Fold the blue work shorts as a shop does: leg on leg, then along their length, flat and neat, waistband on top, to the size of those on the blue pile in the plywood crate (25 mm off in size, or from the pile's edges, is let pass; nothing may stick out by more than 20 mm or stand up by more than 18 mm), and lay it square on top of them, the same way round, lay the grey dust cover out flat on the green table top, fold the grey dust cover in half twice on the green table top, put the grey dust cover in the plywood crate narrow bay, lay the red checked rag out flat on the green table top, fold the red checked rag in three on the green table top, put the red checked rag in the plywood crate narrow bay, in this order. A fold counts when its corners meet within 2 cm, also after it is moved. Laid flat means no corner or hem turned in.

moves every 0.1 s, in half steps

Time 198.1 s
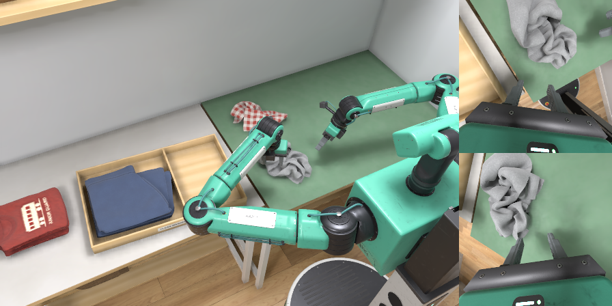C549 R602822536463593494550525583052e713760555 L548806501516598513597487480051e484772422

hold
hold
L506500498503504503500
L512504497508508508497
L523510497512514512500
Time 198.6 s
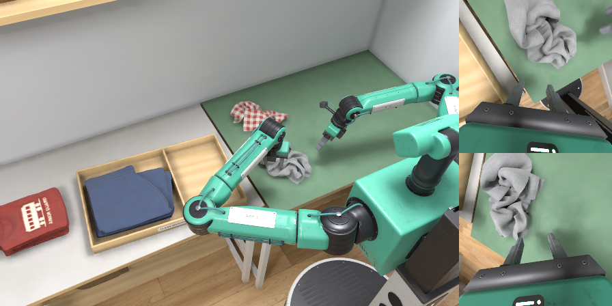C549 R602822536463593494550525583052e713760555 L549806501513598516597491476048e484772422

L529512497516518517500
R502498499501500502500 L531514496517520519500
L531516496517520519497
L532516498517520519500
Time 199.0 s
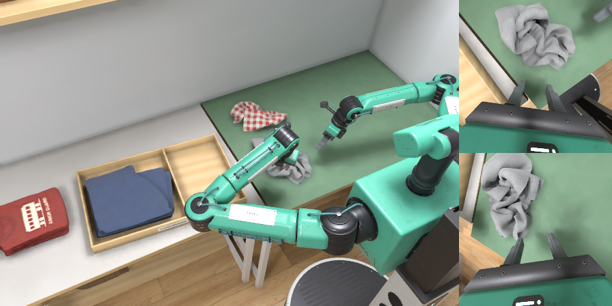C549 R602821536463593494550525583052e714760555 L555810501503596526592508462045e485773426

L530516499517518519500
L530516499517518519500
L532518498518520518497
L532518500518520518500
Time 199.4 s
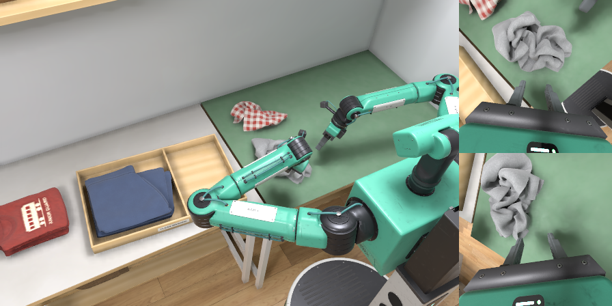C549 R602821536463593494550525583052e714760555 L561813501495593536585523453042e487776431

L532518500517520519500
L532518500517520521500
L532518500517520521497
L532518500514518522500
